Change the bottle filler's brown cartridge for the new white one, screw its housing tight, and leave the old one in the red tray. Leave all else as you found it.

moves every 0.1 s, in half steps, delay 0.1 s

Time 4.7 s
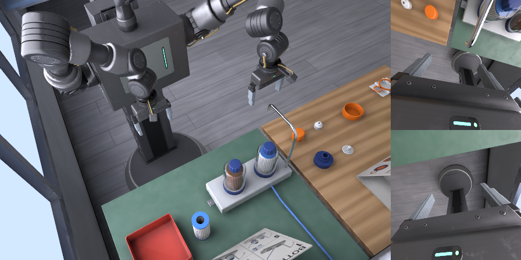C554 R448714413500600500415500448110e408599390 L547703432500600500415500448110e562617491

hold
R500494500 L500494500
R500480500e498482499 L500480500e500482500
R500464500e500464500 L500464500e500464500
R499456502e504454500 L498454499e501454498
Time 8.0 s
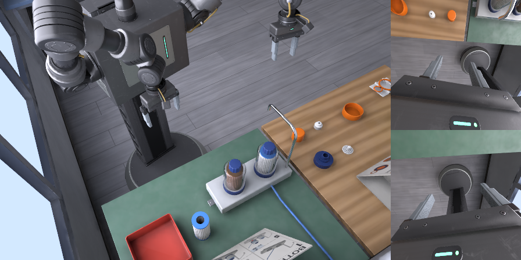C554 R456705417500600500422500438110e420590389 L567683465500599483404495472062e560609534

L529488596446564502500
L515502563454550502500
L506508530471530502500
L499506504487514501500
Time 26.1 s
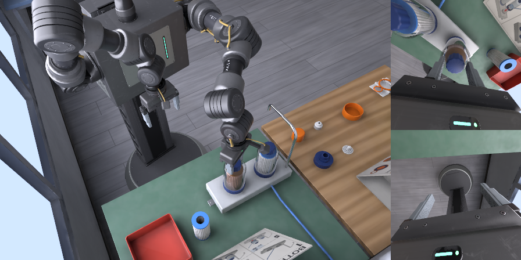C554 R456705417500600500421500438110e419590389 L516718371500600500441500419050e522639432

L500500500500618500500
L499498502500626500500
L499500502500628500500
L502500501500626500500
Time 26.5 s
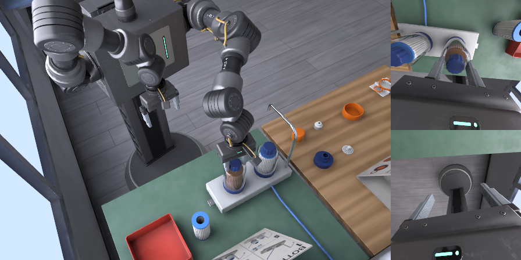C554 R456705417500600500421500438110e419590389 L516718371500600500403500475050e521635433

L500500500500626500500
L500498500500626500500e493488502
L500498500500626500500e496496499
L500500500500626500500e501502498
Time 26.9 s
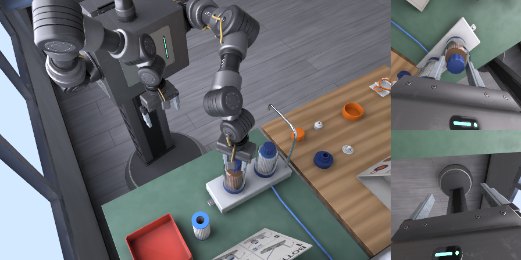C554 R456705417500600500421500438110e419590389 L516718371500600500416500555050e520631434

L500500500500624500500e498500499
L500502500500626500500e500502500
L500500500500626500500e497498501
L500500500500628500500e500500500
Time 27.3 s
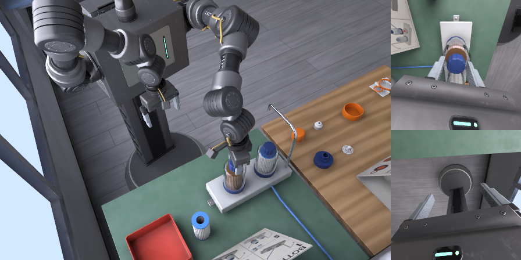C554 R456705417500600500421500438110e419591389 L516718371500600500484500599050e520631434

L500500500500628500500e500500500
L500500500500626500500e502500501
L500500500500626500500e499498502
L500500500500626500500e501500503
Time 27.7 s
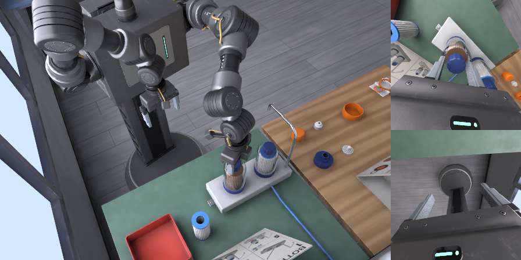C554 R456705417500600500421500438110e420590389 L516718371500600500563500578050e519631433

L500498500500626500500e501500503
L500498500500626500500e502502501
L500500500500626500500e502502501
L500500500500626500500
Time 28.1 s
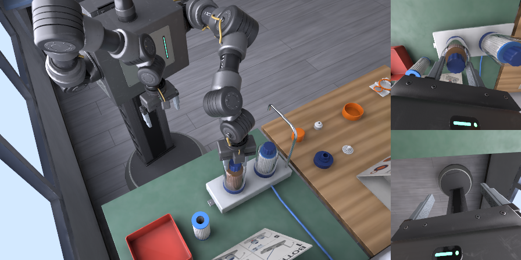C554 R456705417500600500421500438110e419590389 L516718371500600500600500505050e519631433

L500500500500626500500e501498503
L499500502500626500500e504502501
L499502502499626502500e506504500
L500500500500626500500e500498500
